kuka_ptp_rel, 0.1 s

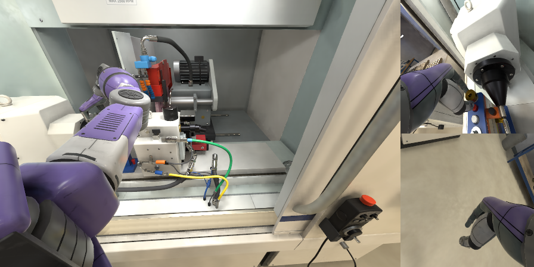R joints -26 11 12 86 -5 -51 33, 60 -372 640, -48 4 -88, 68 -62 -40, 13, tips 14 27 125, 15 67 125, 6 43 74, -10 40 66. L joints 98 38 72 42 -112 -89 68, 231 744 1179, 1 0 -100, 87 -49 1, 7, tips 15 -33 123, 16 -66 124, 7 -43 71, -10 -40 63. Torso joints 538. Base. Head 37 31. Camera 77 54 1456, 68 52 -52, 60 -80 0

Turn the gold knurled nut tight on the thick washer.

R: GRIP(12.8)
L: PTP_REL {A1 -0.36, A2 -1.18, A3 0.30, A4 2.66, A5 0.45, A6 1.72, A7 -3.18}
L: GRIP(0.0)
L: SET_thumb({thumb_x -0.1, thumb_y -1.9, thumb_z -0.7})
L: SET_index({index_x -0.1, index_y 0.9, index_z -0.1})
L: SET_middle({middle_x 0.0, middle_y 0.0, middle_z -1.0})
